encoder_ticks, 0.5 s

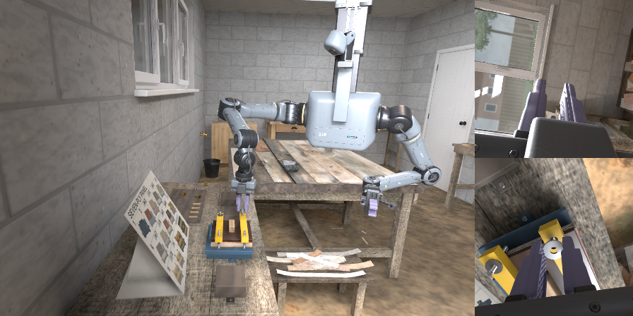R joints 98 49 -115 97 -70 3 127, 493 -319 122, 0 0 -100, -17 99 0, 22. L joints -29 35 -54 127 61 8 -87, 327 172 139, 100 -1 -1, -1 -1 -100, 20. Torso joints 438. Base. Camera 1501 65 597, -90 -37 -24, -39 92 3
3165,2610,735,3149,1246,2083,3495,22,1715,2444,1432,3496,2746,2137,1061,20,438,0,0,2048

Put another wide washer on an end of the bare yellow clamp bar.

3148,2607,732,3140,1260,2074,3490,1,1715,2444,1432,3496,2746,2137,1061,20,438,0,0,2048
